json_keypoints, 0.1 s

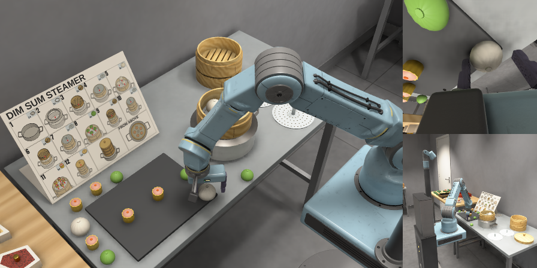R 458 333 38, 0 0 -100, -64 -77 0, 69. Base. Camera -120 917 1085, 49 -51 -70, -72 -70 1
{"arm": {"points": [457.7, 333.1, 158.0, 486.3, 366.6, 37.8, 429.1, 298.6, 38.1]}, "base": [0.0, 0.0, 0.000]}

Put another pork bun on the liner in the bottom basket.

{"arm": {"points": [457.6, 332.9, 149.0, 486.3, 366.4, 28.8, 429.1, 298.5, 29.1]}}
